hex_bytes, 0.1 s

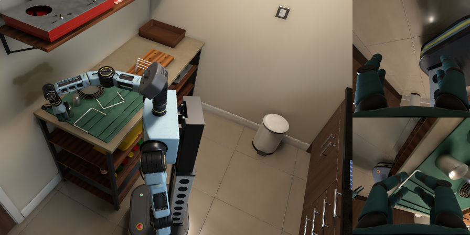R -539 1175 1079, 15 98 12, -22 -8 97, 13, tips 19 -15 131, 19 15 131, -19 15 131, -19 -14 131. L 134 1678 536, 31 95 7, -74 19 65, 112, tips 19 66 131, 19 -66 131, -19 -66 131, -19 66 131. Base. Camera 2128, 7 72 69, 100 -10 0

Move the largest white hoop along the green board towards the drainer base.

7DF82D8048087D98DFE15800800800800800800800800800800800800800800800800800800000800800800800800800800800800800800800800800800
